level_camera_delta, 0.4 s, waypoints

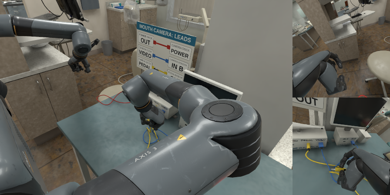R 32 509 509, -23 96 17, 97 23 0, 0, tips 17 35 106, 25 56 108, 6 45 63, -14 43 56. L -323 433 823, 16 97 20, 89 -5 -46, 9, tips 17 -28 107, 26 -65 109, 6 -44 75, -13 -40 67. Base. Camera 586, 2 59 81, 100 -3 0

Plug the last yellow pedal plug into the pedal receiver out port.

R564500458495546512500t503507497i500494497m500500501r500500500 L500500500500500500501t499500500i500500500m500500499r500500500 B500500500
